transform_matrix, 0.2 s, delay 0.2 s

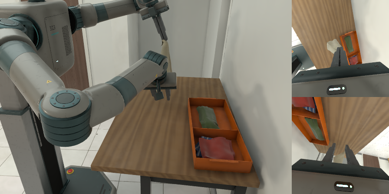R 564 -51 198, 7 64 -77, -100 1 -8, 40. L 550 230 382, 37 0 -93, 92 -14 37, 2. Base. Camera 615 -899 625, -12 88 -45, 99 14 -1
right matrix: 0.048 -0.996 0.069 0.564 -0.770 0.007 0.638 -0.051 -0.636 -0.083 -0.767 0.198; gripper: 0.040
left matrix: 0.130 0.920 0.369 0.550 0.990 -0.139 -0.003 0.230 0.049 0.366 -0.929 0.382; gripper: 0.002
base: 0.000 0.000 0.000

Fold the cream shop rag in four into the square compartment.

right matrix: 0.048 -0.997 0.068 0.564 -0.770 0.007 0.638 -0.051 -0.636 -0.083 -0.767 0.198
left gripper: 0.000
